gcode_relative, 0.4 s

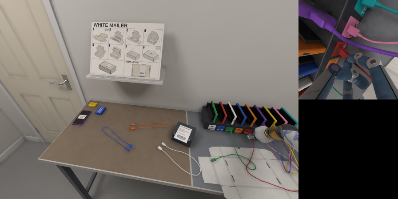R 663 -375 48, 60 0 -80, -80 4 -60, 12, tips 0 28 101, 7 2 144, -7 2 143. Base. Camera 26 165 721, 79 13 -60, 17 -99 0

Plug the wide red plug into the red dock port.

G91 G1 X-15.9 Y-5.9 Z6.1 A0.0 B0.0 C0.0 S0.4
M100 (thumb) 0.0 -0.1 -2.2
M100 (index) 0.9 1.7 1.0
M100 (middle) -0.3 2.0 0.4
M100 (base) 0.2 0.0 0.0
